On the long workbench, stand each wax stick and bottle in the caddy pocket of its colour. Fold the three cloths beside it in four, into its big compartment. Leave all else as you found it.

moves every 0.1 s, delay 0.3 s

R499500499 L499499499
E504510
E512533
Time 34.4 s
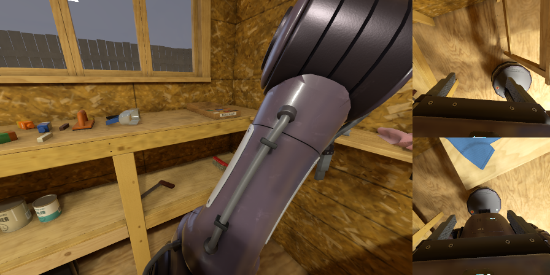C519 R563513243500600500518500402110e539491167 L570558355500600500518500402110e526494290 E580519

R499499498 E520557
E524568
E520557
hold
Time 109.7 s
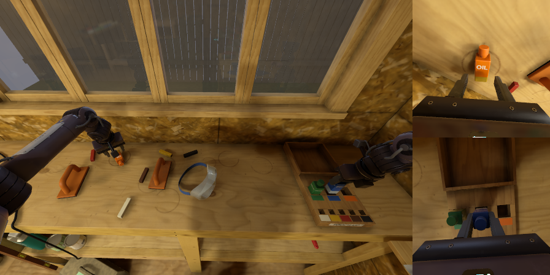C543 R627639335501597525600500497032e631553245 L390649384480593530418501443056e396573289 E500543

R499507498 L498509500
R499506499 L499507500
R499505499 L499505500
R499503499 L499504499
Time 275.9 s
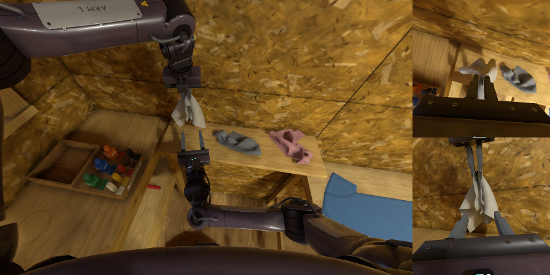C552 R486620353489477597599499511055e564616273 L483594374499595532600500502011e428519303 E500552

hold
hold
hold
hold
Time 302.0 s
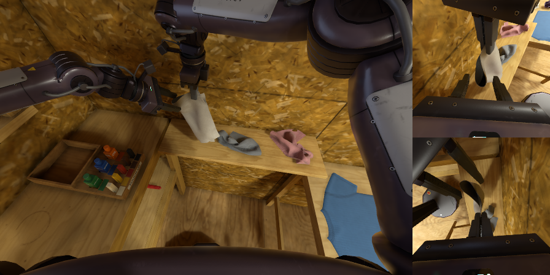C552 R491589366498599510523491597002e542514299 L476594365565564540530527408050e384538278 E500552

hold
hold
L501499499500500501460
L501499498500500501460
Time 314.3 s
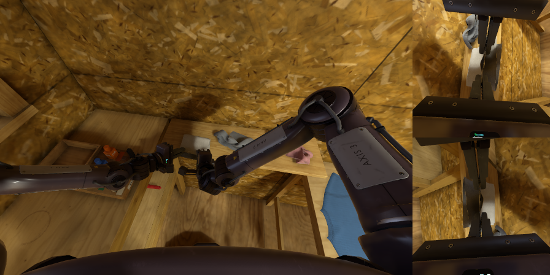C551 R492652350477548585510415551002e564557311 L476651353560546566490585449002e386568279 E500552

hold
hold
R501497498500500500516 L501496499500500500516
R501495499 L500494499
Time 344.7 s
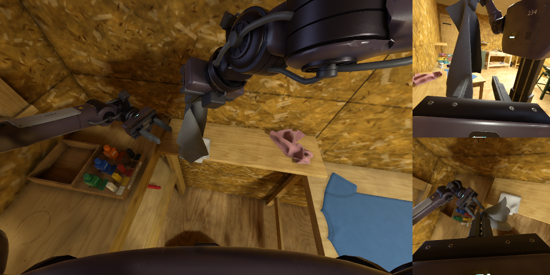C551 R491562330451575545587540529002e591490265 L469600332584500445445500416045e391557288 E500552

L520501485
L516501488501499501500
L511501491
L507500494
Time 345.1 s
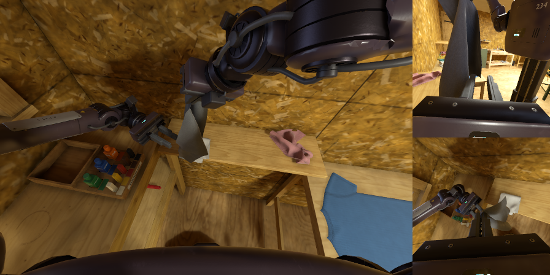C551 R491562330451575545587540529002e591490265 L477600326585502447447500415024e389556287 E500552

hold
hold
L501499499500500500476
hold
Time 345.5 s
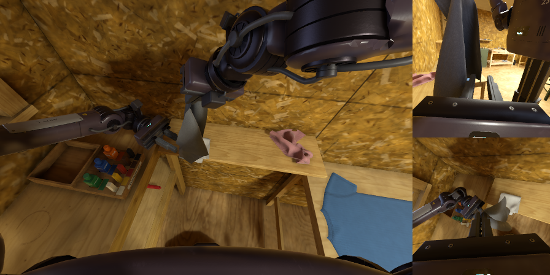C551 R491562330451575545587540529002e591490265 L481601323585503448448500415024e389555286 E500552

hold
hold
hold
hold
hold
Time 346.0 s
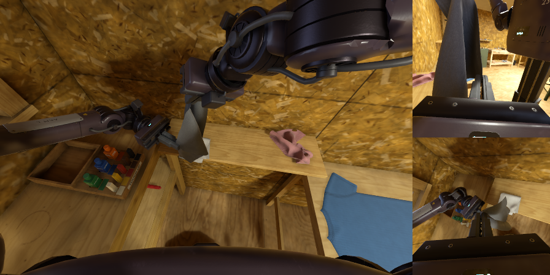C551 R491562330451575545587540529002e591490265 L481601323585503448448500415002e389556286 E500552

hold
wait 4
R503501499500501501500 L502499498501499502500
R504502499499503502500 L503498499503498503500
R507504500497505503500e506506507 L504496500505497506500
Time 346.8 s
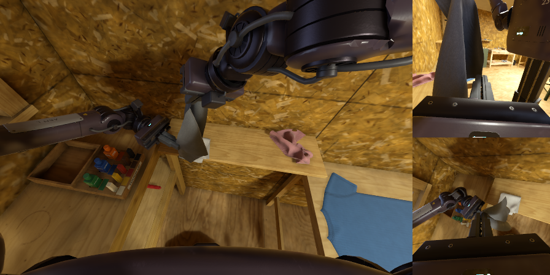C551 R491562330451575545587540529002e591490265 L481601323585503448448500415002e389556286 E500552

R511507501496508504500e510511511 L505493500506496509500
R514510501495510506500e511512509 L507492501508495511500
R515511502495512506500e510510505 L508491502510494513500e500469496
R516511502494513506500 L508490502511494514500e499470494
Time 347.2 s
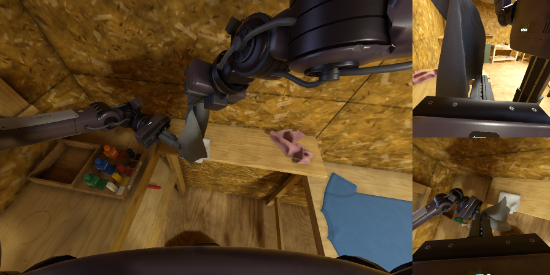C551 R493564330451574546587544522002e593492266 L482600323586512451451501413002e388552286 E500552

R516511502494513507500 L508490502511494514500e498479493
R515512502494513507500 L507490502510494514500
R515512502494513507500 L507490503510494514500
R515511503494513506500 L507490504511494514500
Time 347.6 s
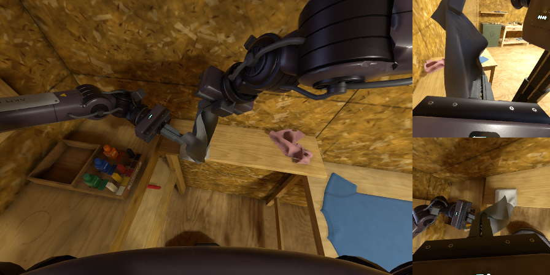C551 R499569332453574548585553501002e598496268 L485596325586535462458505409002e386540282 E500552

R516512503494513506500e510514506 L506490503511493514500
R516512502494513507500e513519508 L506489503510493514500
R515511502494513507500e512516506 L506489503510494513500
R515511502494513507500 L506489503511494514500
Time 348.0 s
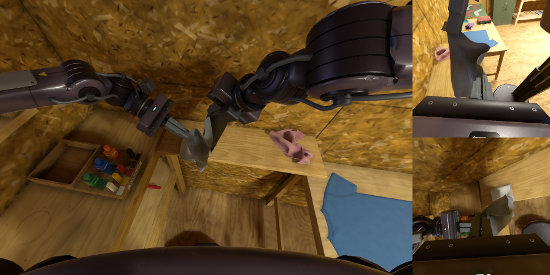C551 R506575334455574551577560480002e602500269 L488592327578558478465512407002e386531279 E500552

R515512502494513506500 L505489503511494514500
R515512502494513506500 L505488503510494514500
R515512502494513507500e510515502 L505488503510494513500
R515512502494513507500e511519504 L505488503510493513500e521473501
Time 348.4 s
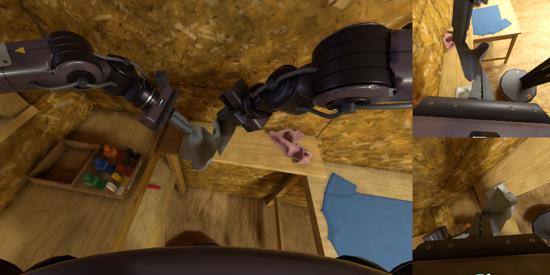C551 R512581335458574552564565459002e608507271 L490587329565576496471520406002e388522277 E500552

R515512502494513506500e510517503 L505488503510493514500e524471501
R515512502494513506500e507513501 L505487504511494514500e527472501
R515511502494513507500 L504488503510494513500e528474500
R512509502495511506500e507513500 L503489502509495512500
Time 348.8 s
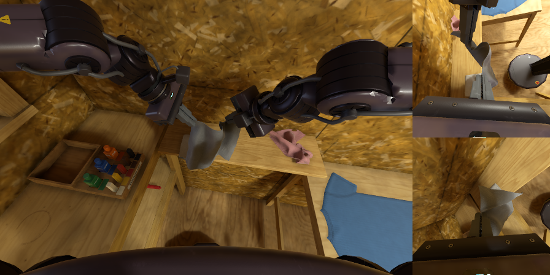C551 R519586337461575553547566442002e612513271 L492582331548587514475529408002e395511277 E500552

R509508501496509504500e507515503 L502490501508496510500
R506505500497506503500 L501493501505497506500
R503503500498504502500 L500496500503498503500
hold
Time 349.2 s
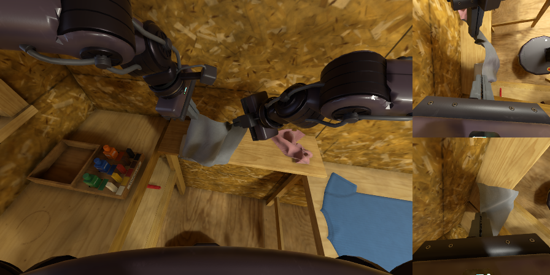C551 R524591338463576554529564429002e616519271 L494577333528591531476538411002e407499276 E500552

L498499499
L498499499500500500500
L499499498
hold
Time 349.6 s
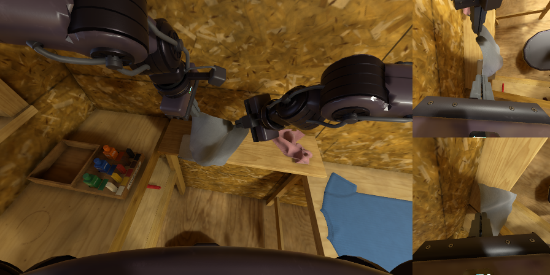C551 R526593338464577554524563426002e617522271 L494576333523591535477540411002e411495276 E500552

hold
hold
R498499499 L498500499
hold
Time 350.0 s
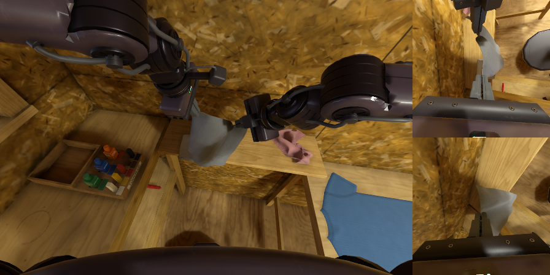C551 R526593338464576554524563426002e617522271 L494576333523591535477540411002e412495276 E500552

L498499498
L499499498
hold
hold
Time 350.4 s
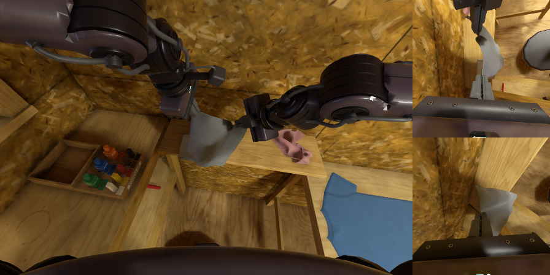C551 R526593339464576554524563426002e617522271 L494576333523591535477540411002e412495276 E500552

hold
hold
hold
hold
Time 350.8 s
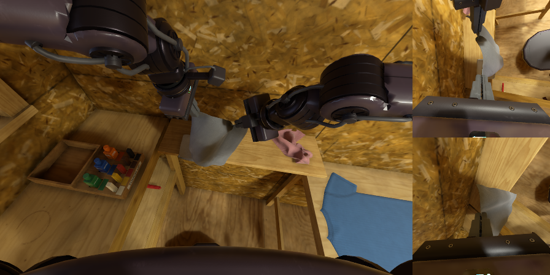C551 R526593339464576554524563426002e617522271 L494576333523591535477540411002e411495276 E500552

hold
hold
hold
hold
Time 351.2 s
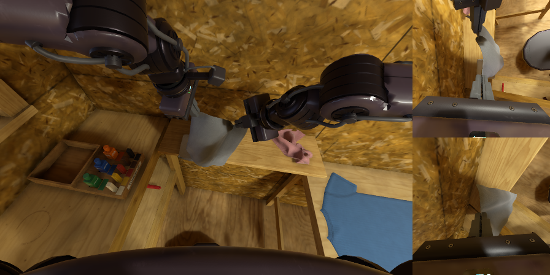C551 R526593339464576554524563426002e617522271 L494576333523591535477540411002e412495276 E500552

hold
hold
hold
hold
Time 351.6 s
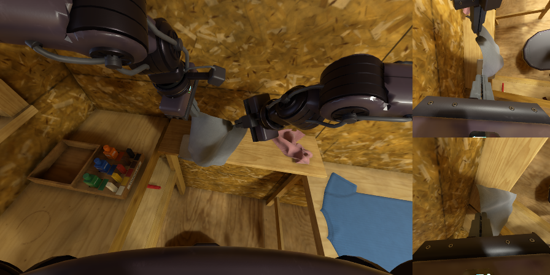C551 R526593339464576554524563426002e617522271 L494576333523591535477540411002e411495276 E500552

R499499499500500500533
hold
hold
hold
hold
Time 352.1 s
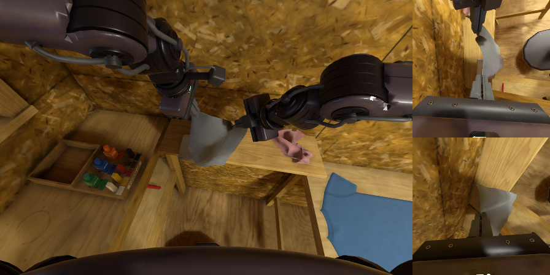C551 R526593339464576554524563426002e617522271 L494576333523591535477540411002e412495276 E500552

R500499498
hold
hold
hold
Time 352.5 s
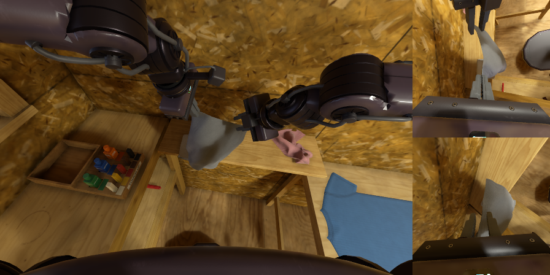C551 R526593339464577554524563426030e617522271 L494576333523591535477540411002e412495276 E500552

R500500499499502502500
R501501499498504504500 L499498499
R504503499497508507500 L499495499
R507504499496512511500 L500493498
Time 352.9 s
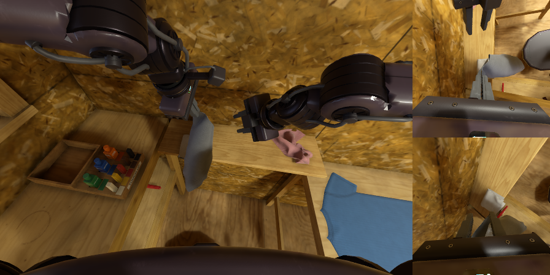C551 R526593338464577554524563426035e617522271 L494576333523591535477540411002e411495276 E500552

R510505498495516516500 L500492498
R512507498493520520500 L500491499
R513508498491523524500 L500490498
R513509498489524526500 L499490498
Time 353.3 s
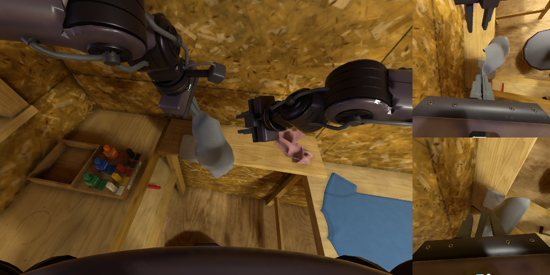C551 R528594339462575554508561421035e620526269 L494574333523591535477540411002e412495275 E500552

R512509498488523526500 L499492499
R510509498488523527500 L499493499
R508509497487522528500 L498495499
R508509496486521528500 L498497499
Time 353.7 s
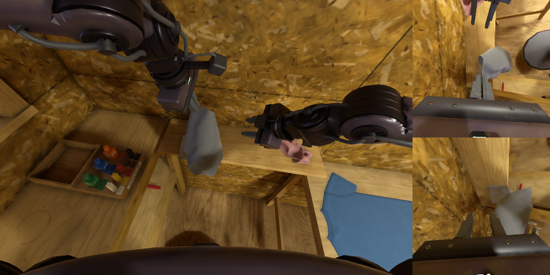C551 R534598339456568559461544419035e627538259 L494570333523591535477540411002e411494274 E500552

R507509496486520528500
R506509495485520528500
R505509495484519528500
R503509495484518529500
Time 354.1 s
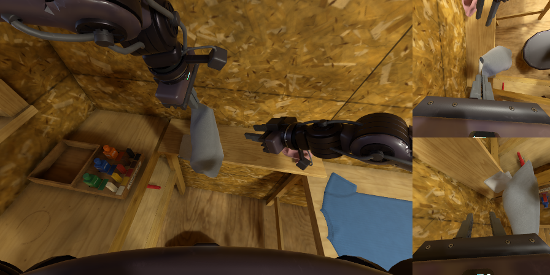C551 R538602338449560562424503435035e631548247 L494568333523591535477540411002e411494273 E500552

R502509495484517529500
R502509494483516529500
R501508493482515529500
R499509492481514530500e501498499
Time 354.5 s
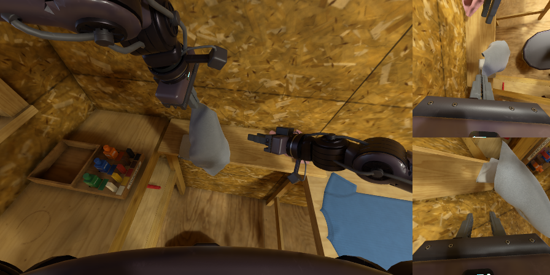C551 R541607336443551564418454465035e632553239 L494568333523591535477540411002e411494274 E500552

R498509492481513530500e501497503
R497509492480512529500e501499505
R496509492479511529500e501501507
R495508491479510530500e500501508
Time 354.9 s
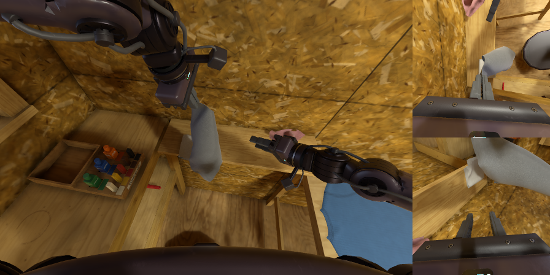C551 R542611334437542565445417500035e632554235 L494568333523591535477540411002e411494274 E500552

R494508491479510530500
R494509490478509529500
R492509489477507529500
R491509490477507529500e498506516
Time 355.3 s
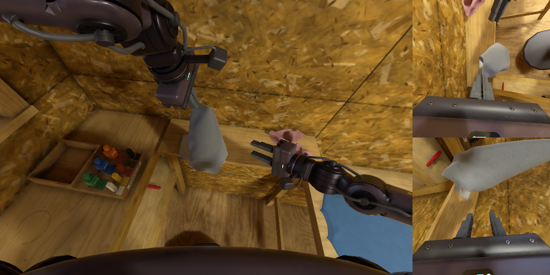C551 R540615331431532565490407535035e632554236 L494568333523591535477540411002e411494274 E500552

R489509489477506529500e498510516 Le501501500
R489509489476505529500e496512516
R489508489477504527500
R489507489479502525500
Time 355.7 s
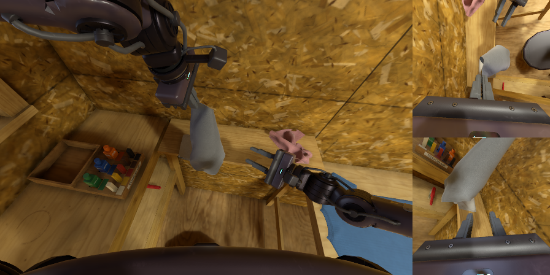C551 R537619327427523564534431563035e631555242 L494568333523591535477540411002e411494274 E500552

R490506490483501520500
R492505492486501515500
R494503495491501511500
R496502496495501506500
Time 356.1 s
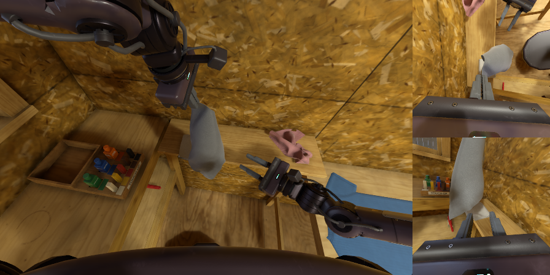C551 R533623322423513563559476577035e630560248 L494568333523591535477540411002e411494273 E500552

R498501497497500503500
hold
R499499499
hold
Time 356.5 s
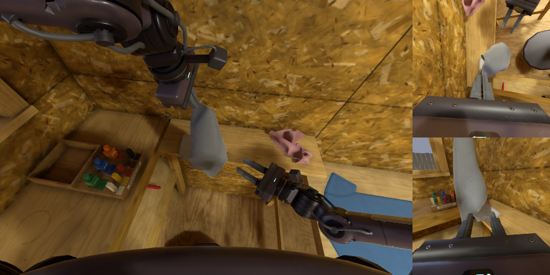C551 R531625320422509562562499578035e629563251 L494568333523591535477540411002e411494273 E500552

hold
hold
L498499499
R498500499 L497499499
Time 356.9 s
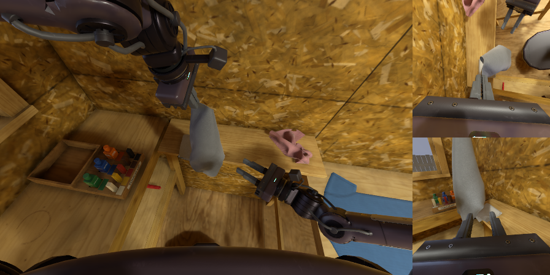C551 R531625320422508562562501578035e629563251 L494568333523591535477540411002e411494273 E500552

hold
hold
R499499499
hold
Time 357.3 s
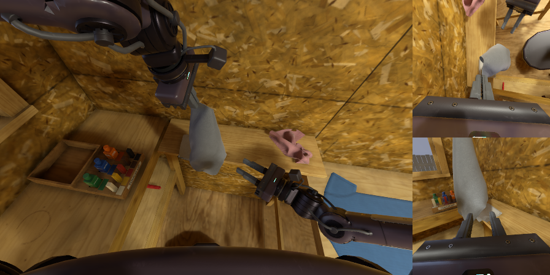C551 R530625320422508562562501578035e629563252 L493568333523591535477540411002e411494273 E500552

hold
hold
hold
hold
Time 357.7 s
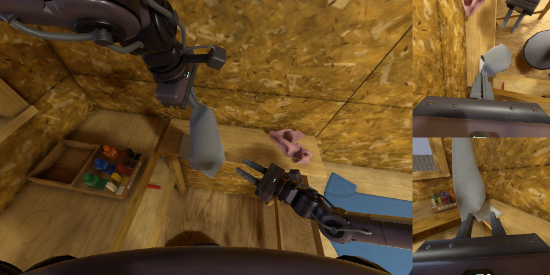C551 R530625320422509562562501578035e629563252 L493568333523591535477540411002e411494273 E500552

hold
hold
hold
hold
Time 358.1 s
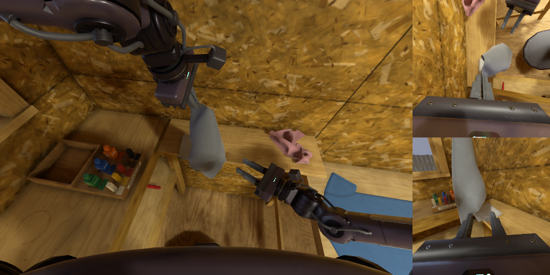C551 R530625320422509562562501578035e629563252 L493568333523591535477540411002e411494273 E500552

hold
hold
hold
hold
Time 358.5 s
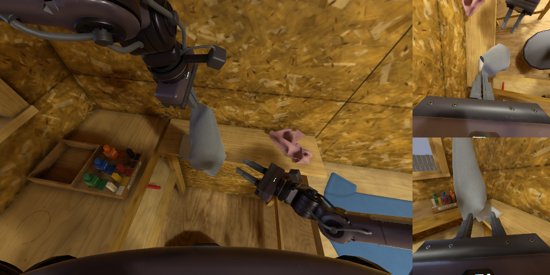C551 R530625320422509562562501578035e629563252 L493568333523591535477540411002e411494273 E500552

hold
hold
hold
hold
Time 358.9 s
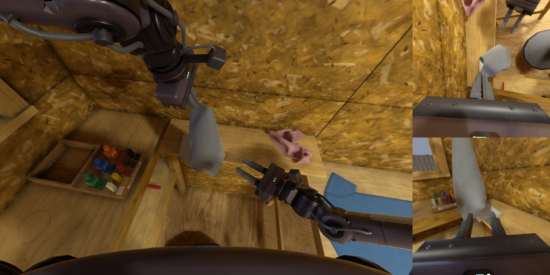C551 R530625320422509562562501578035e629563252 L493568333523591535477540411002e411494273 E500552

hold
hold
hold
hold
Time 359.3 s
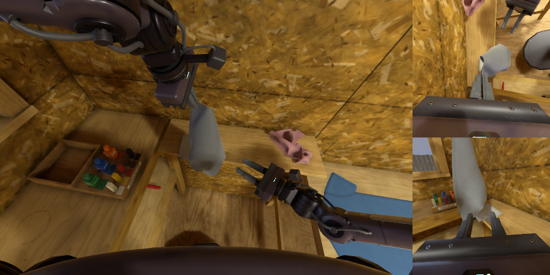C551 R530625320422509562562501578035e629563252 L493568333523591535477540411002e411494273 E500552

hold
hold
hold
R498499499 L499499498500501500500
